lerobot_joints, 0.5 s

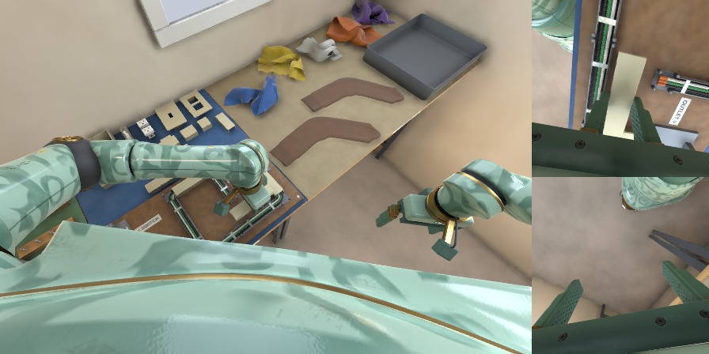R joints 58 71 -94 129 -146 83 -140, 277 -299 114, -1 0 -100, 0 100 0, 110. L joints 47 27 -86 108 79 -104 70, 306 79 58, 0 0 -100, 69 72 0, 30. Torso joints 469. Base. Camera 92 8 646, 45 6 -89, 14 -99 0
{"right_j1.pos": 58.0, "right_j2.pos": 71.0, "right_j3.pos": -93.8, "right_j4.pos": 128.9, "right_j5.pos": -146.5, "right_j6.pos": 83.2, "right_j7.pos": -139.8, "right_grip.pos": 100, "left_j1.pos": 47.4, "left_j2.pos": 27.3, "left_j3.pos": -86.5, "left_j4.pos": 108.5, "left_j5.pos": 79.2, "left_j6.pos": -104.2, "left_j7.pos": 70.4, "left_grip.pos": 27, "t1.pos": 468.8, "forward.pos": 0.0, "left.pos": 0.0, "turn_left.pos": 0.0}

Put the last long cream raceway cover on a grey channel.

{"right_j1.pos": 58.1, "right_j2.pos": 70.9, "right_j3.pos": -93.8, "right_j4.pos": 128.8, "right_j5.pos": -146.5, "right_j6.pos": 83.2, "right_j7.pos": -139.8, "right_grip.pos": 100, "left_j1.pos": 45.1, "left_j2.pos": 24.7, "left_j3.pos": -88.2, "left_j4.pos": 110.6, "left_j5.pos": 74.7, "left_j6.pos": -104.2, "left_j7.pos": 75.0, "left_grip.pos": 18, "t1.pos": 468.8, "forward.pos": 0.0, "left.pos": 0.0, "turn_left.pos": 0.0}
